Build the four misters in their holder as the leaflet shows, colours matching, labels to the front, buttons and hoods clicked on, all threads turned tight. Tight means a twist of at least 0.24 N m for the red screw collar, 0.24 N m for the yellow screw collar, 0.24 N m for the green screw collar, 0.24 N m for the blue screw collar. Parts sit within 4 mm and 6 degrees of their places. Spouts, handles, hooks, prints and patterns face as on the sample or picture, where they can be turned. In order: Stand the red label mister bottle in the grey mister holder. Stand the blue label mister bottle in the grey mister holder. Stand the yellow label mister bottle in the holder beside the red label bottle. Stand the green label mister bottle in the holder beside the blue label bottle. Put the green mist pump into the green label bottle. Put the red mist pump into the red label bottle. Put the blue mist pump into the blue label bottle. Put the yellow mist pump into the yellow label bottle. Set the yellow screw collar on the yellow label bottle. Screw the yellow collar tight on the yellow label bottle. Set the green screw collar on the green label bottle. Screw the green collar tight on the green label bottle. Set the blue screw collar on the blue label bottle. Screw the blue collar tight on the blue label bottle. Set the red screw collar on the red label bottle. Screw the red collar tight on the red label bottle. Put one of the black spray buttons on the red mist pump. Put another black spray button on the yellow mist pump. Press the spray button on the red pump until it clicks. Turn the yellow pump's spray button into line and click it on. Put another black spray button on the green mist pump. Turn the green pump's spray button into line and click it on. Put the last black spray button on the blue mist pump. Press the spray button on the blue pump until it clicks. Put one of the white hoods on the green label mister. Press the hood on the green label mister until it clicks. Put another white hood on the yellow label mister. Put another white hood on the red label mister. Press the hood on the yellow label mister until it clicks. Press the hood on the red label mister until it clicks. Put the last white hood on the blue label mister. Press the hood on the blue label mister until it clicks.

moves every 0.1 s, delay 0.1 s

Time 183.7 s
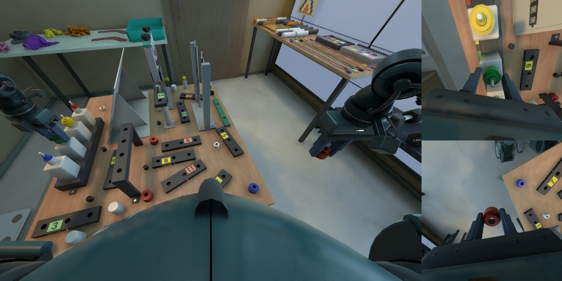C550 R579586306500600500400500500035e634527255 L364607336500600500600500498046e373540263 E500550

L500500501500445500500
L500500500500446500500
L500500500500446499500
L500500500500446499500
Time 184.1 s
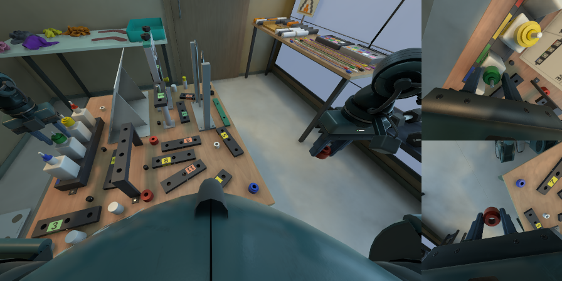C550 R579585306500600500400500500035e634527255 L364607336500600500572500570046e373540263 E500550

L500500500499446499500
Re500501500 L500500500499447499500e500497501
L500500500500447500500
L500500500500446500500
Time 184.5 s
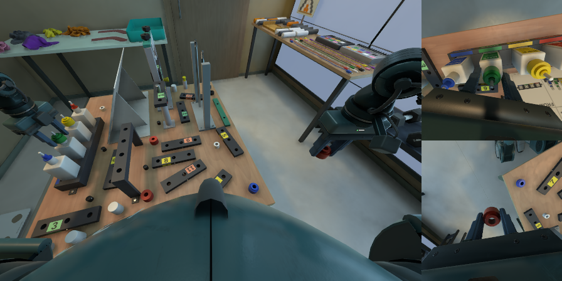C550 R579585306500600500400500500035e634527255 L364607336501600500503500600046e373539263 E500550

L500500500499445499500
L499500500499445499500
L500500500500445500500
L500500500500450500500
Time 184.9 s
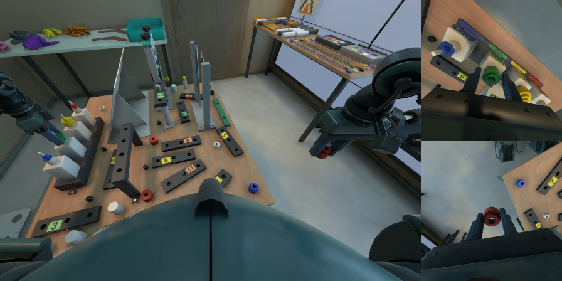C550 R579585305500600500400500500035e634527255 L364607336500600500431500572046e374539263 E500550

L500500500500468500500
L500500500500487499500
hold
L500500500500500500500
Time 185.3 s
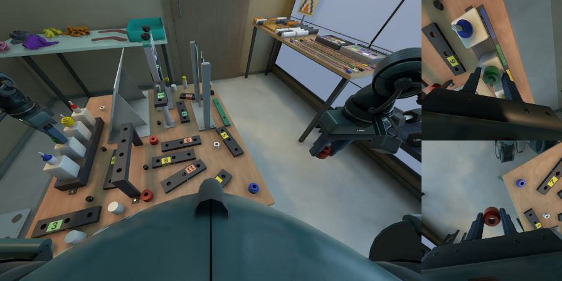C550 R579585306500600500400500500035e634527255 L364607336501600500409500540046e373540263 E500550

L500500500
hold
L500500500500500500460
L500500500500500500460
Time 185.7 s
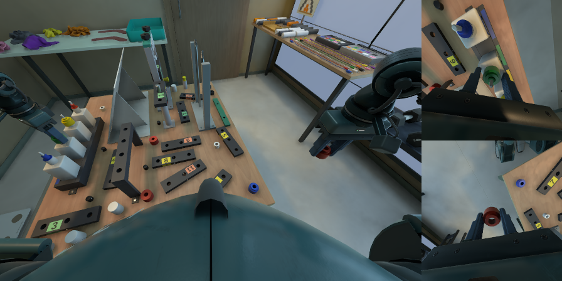C550 R579585306500600500400500500035e634527255 L364607336500600500409500541046e373540263 E500550

L500500500500500500460
L500500500500500500464
hold
hold
L500500500500504500500
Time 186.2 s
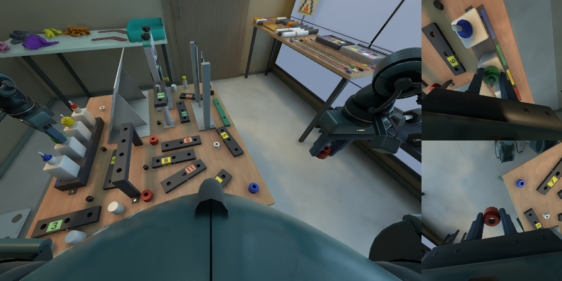C550 R579585306500600500400500500035e634527255 L364607336500600500409500541034e373540263 E500550

Re500501500 L500500500500522500500e500497501
L500500499500541500500
L500500500500551501500
L500500500500553501500
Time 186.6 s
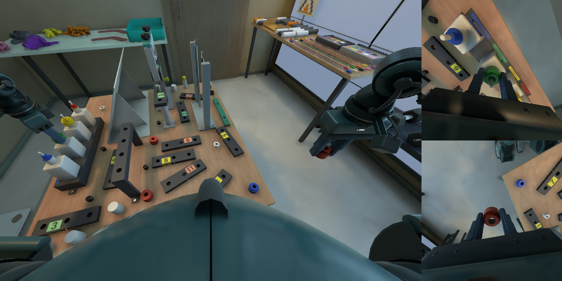C550 R579585305500600500400500500035e634527255 L364607336500600500425500566034e373539263 E500550

L500500500500553501500
L500501500500553501500
L500501500500553501500
L499501500501553500500e499499500
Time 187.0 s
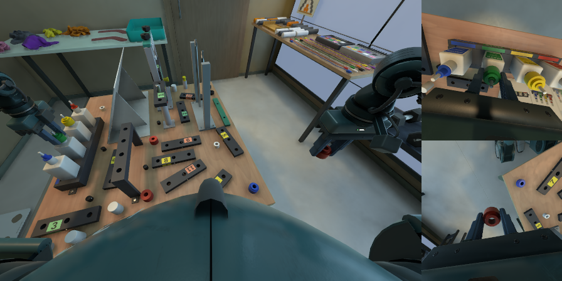C550 R579585306500600500400500500035e634527255 L364607336500600500491500600034e373539263 E500550

L499501500501553500500
L500500500501553501500
L500500501501554501500
L500500501501554500500
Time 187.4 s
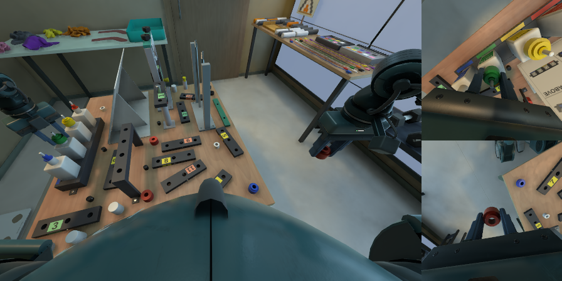C550 R579586306500600500400500500035e634528255 L364608336500600499562500578034e373540263 E500550

L500500501500553500500
Re500500499 L500500500500553501500e500497501
L500500500500553501500
L500500500500553500500
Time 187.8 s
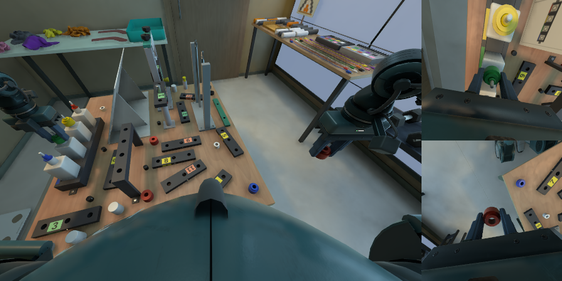C550 R579585305500600500400500500035e634527255 L364608336500600499599500513034e374540264 E500550

L500501500500553500500
L500501500500554500500
L500501500501554500500
L500501500501549499500
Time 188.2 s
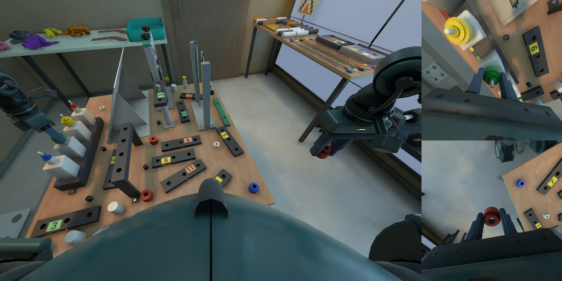C550 R579585306500600500400500500035e634527255 L364607336499600499580500440034e374539263 E500550

L501500500501534499500
L501500500501517499500
hold
hold
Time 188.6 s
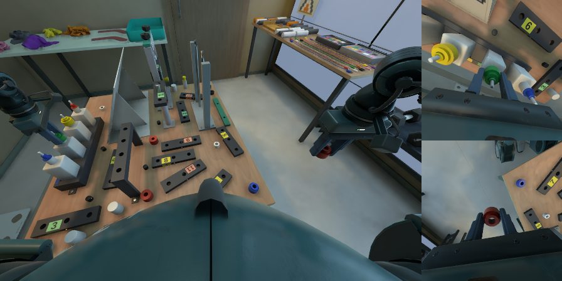C550 R579585306500600500400500500035e634527255 L364607336499600499549500413034e373540263 E500550

L501500500501503499500
L501500500501500499512
hold
hold
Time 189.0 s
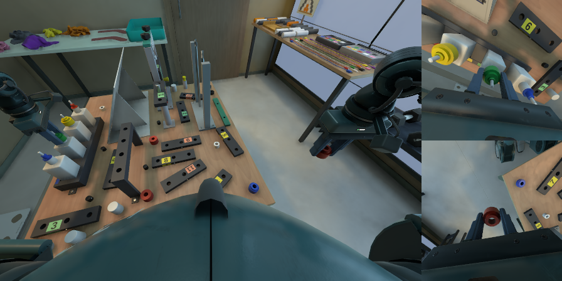C550 R579585306500600500400500500035e634527255 L364607336499600500550500413040e373540263 E500550

hold
L499499500
L499494500500500500500
L500486500
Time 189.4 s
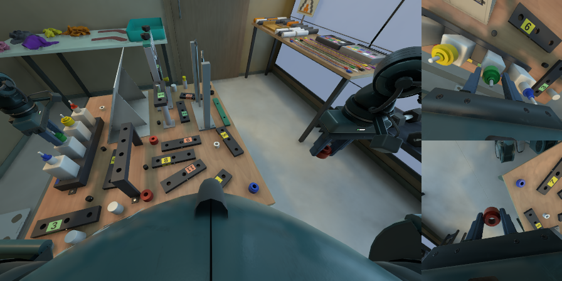C550 R579585306500600500400500500035e634527255 L364607336500600500549500413046e373540263 E500550

L501473500
L504462499500501500500e500487497
L514458497500504500500e498489494
L526462494500507500500e498491493
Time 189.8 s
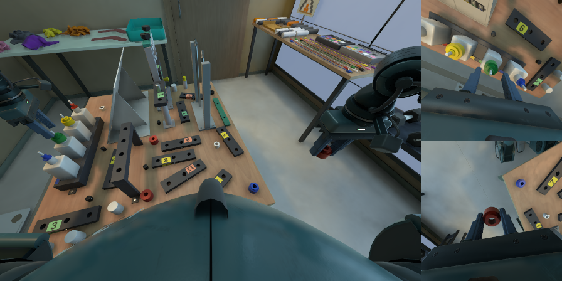C550 R579585305500600500400500500035e634527255 L365594336500600500548500412046e373537262 E500550

L538477492500510500500
L548491491500512500500
L552503491499513500500
L553508491499514500500
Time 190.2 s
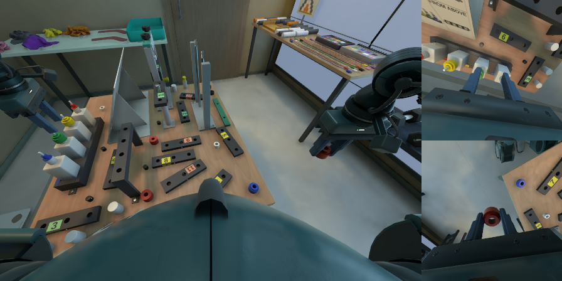C550 R579585306500600500400500500035e634527255 L382586333500600501534501406046e372535258 E500550

L553511490500514500500
L553512490500514500500
L553512490500514500500
L554512490500513499500
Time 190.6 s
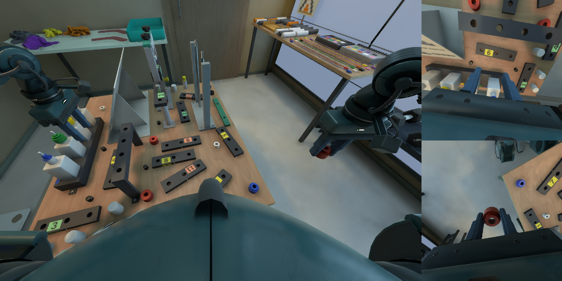C550 R579585306500600500400500500035e634527255 L404591328499600500514500401046e372536260 E500550

L554511490500513499500e508497519
L554512490499514500500e511496525
L553511491499514500500e513496527
L553511491500513499500
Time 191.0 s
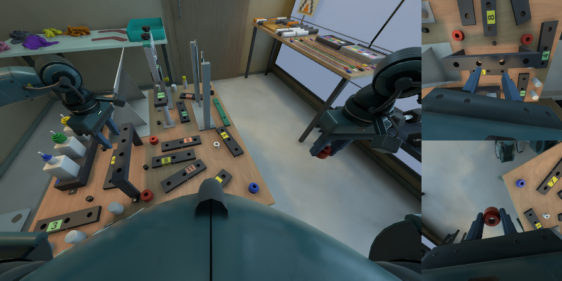C550 R579585306500600500400500500035e634527255 L427596324499600500494500400046e376535268 E500550

L553511490500514500500
L554511490500514500500
L553511490500514500500
L553510490500513499500
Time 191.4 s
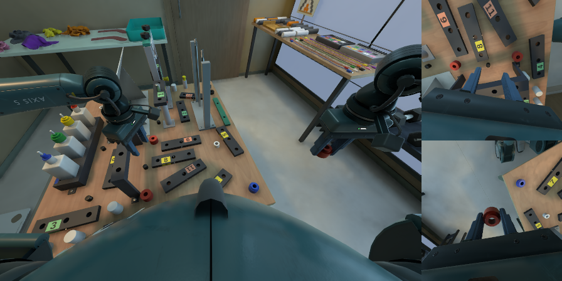C550 R579584306500600500400500500035e634527255 L449600320499600500475500403046e384534281 E500550

L553511490500513499500
L553512491500514500500
L553512490500514500500e542503533
L554511490500513499500
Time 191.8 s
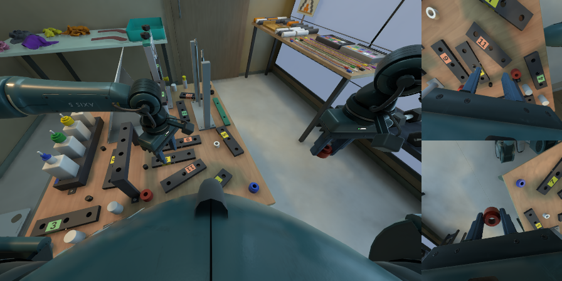C550 R579584306500600500400500500035e634527255 L472604315499600500456500410046e398536296 E500550

L553510490500513499500
L554511490500514500500
L554511490500514500500
L554511490500514500500
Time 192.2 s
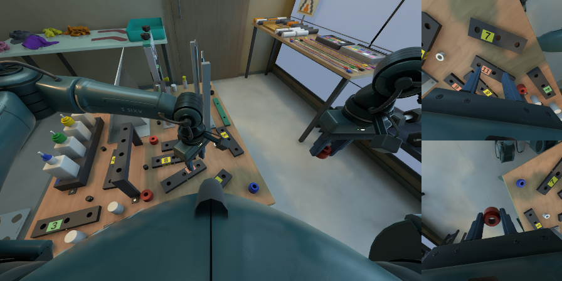C550 R579585305500600500400500500035e634527255 L494610311499600500439499421046e418539307 E500550

L553511490500514499500
L552511490500514499500
L553511490500513499500
L553511490500513500500
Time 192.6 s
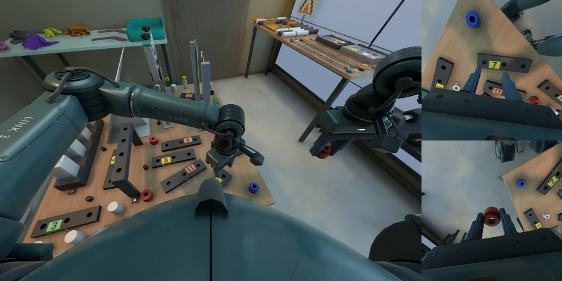C550 R579585306500600500400500500035e634527255 L516614307500600500424500435046e440544312 E500550

L553511489500514500500
L552513489500514499500
L541517492500512499500
L529522495500509499500
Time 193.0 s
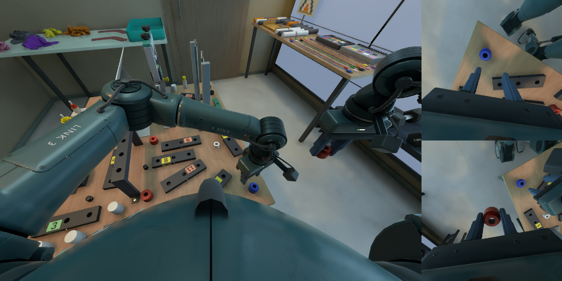C550 R579585306500600500400500500035e634527255 L538619302500600500413500451046e463548310 E500550

L515521498500506499500
L506516500
L501508501500501500500
L499503501
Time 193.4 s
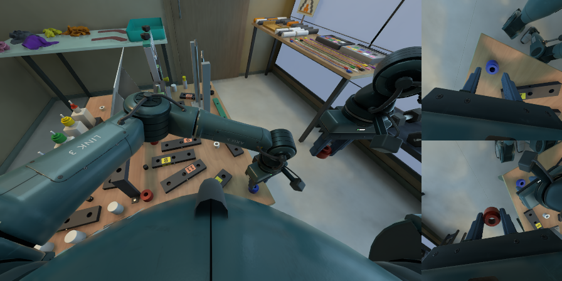C550 R579585306500600500400500500035e634527255 L544627301500600499409500458046e471553307 E500550

hold
hold
hold
hold
L500505501
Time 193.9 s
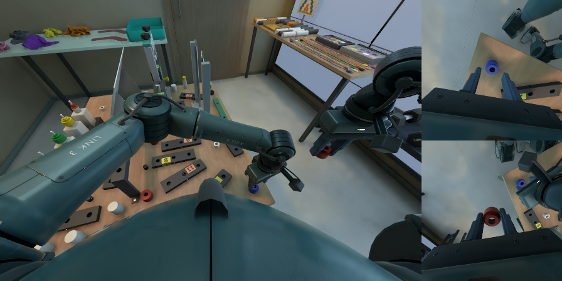C550 R579585306500600500400500500035e634527255 L544627301500600499409500458046e471553307 E500550

L499512501501500500500
L499521500
L499525499
L499522500
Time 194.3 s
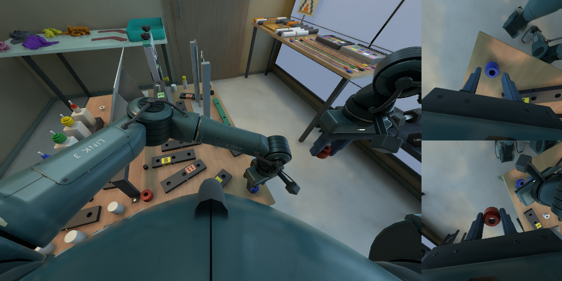C550 R579585306500600500400500500035e634527255 L544634302500600500409500458046e472556306 E500550

L499516500
L500509500
hold
hold
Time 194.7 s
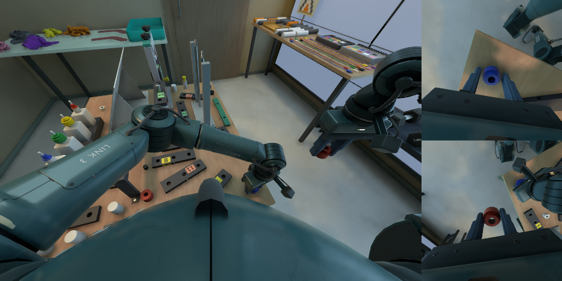C550 R579585306500600500400500500035e634527255 L543639302500600500409500458046e472560305 E500550

L500499500500500500460
L500499500500500500460
L500500500500500500460
hold
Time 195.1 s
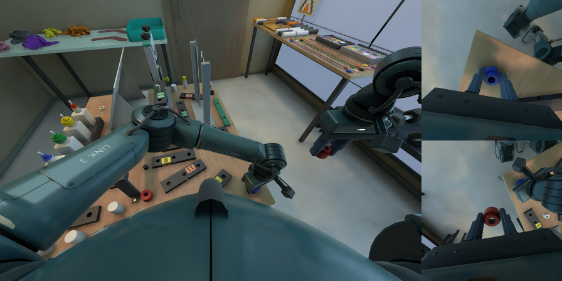C550 R579585306500600500400500500035e634527255 L543639301500600500409500458034e472560305 E500550

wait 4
L499494501
L497488501
L488480501
L476476501
